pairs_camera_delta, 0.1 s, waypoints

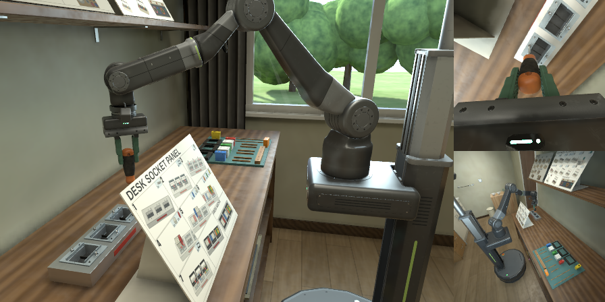R -275 21 943, 0 95 32, -91 14 -40, 31. Base. Camera 541, 0 -95 -32

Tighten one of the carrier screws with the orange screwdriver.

position x=+0 y=-9 z=-3 rotation rx=+0.1 ry=-6.1 rz=-2.2 grip=-9 | base forward=+0 left=+0 turn_left=+0.0
